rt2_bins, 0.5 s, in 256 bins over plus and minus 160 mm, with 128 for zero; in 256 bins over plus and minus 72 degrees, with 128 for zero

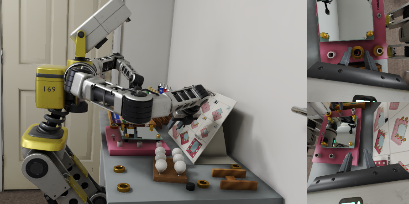R 432 -167 120, -18 66 -73, 97 26 0, 35. L 287 101 72, -13 -46 -88, -97 26 1, 38. Base. Camera 95 -1303 430, 20 96 -18, 98 -19 8

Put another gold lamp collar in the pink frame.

0 128 128 128 128 128 128 174 129 129 125 128 128 128 181 128 128 128
